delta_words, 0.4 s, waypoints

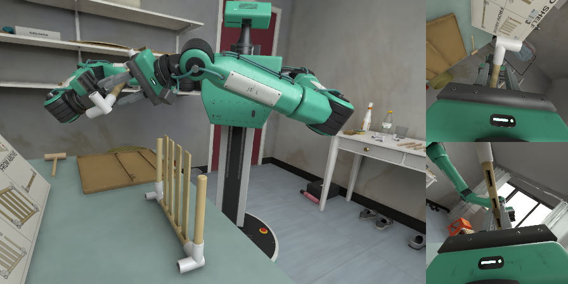R -241 7 616, 89 -42 -16, -45 -80 -41, 15. L -226 35 542, -90 40 17, -44 -80 -42, 36. Base. Camera 327, 2 25 97, 100 -7 0

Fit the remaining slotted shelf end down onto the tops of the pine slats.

R right 0 tipaway 0 close 7 L left 9 down 5 away 2 tipaway 0 B500500500
